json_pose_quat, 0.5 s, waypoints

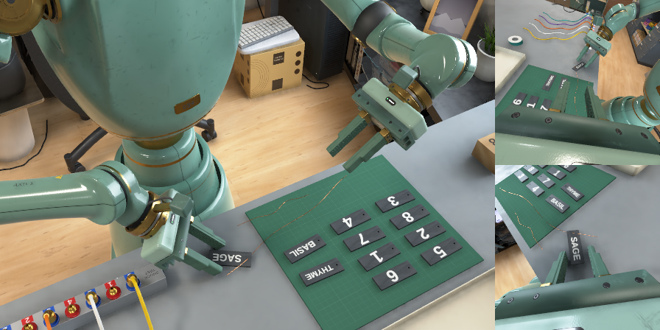R 440 -147 16, 48 52 -70, 74 -68 1, 39. L 491 71 147, -10 -85 -53, -99 11 1, 30. Camera 840 -399 744, -53 42 -74, 62 78 0
{"right": {"position": [0.440, -0.147, 0.016], "rotation": [0.152, -0.844, -0.372, -0.354], "gripper": 0.039}, "left": {"position": [0.491, 0.071, 0.147], "rotation": [0.365, 0.583, -0.650, 0.322], "gripper": 0.030}}

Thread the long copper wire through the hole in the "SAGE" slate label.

{"right": {"position": [0.429, -0.154, 0.047], "rotation": [0.150, -0.847, -0.373, -0.348], "gripper": 0.040}, "left": {"position": [0.490, 0.071, 0.147]}}
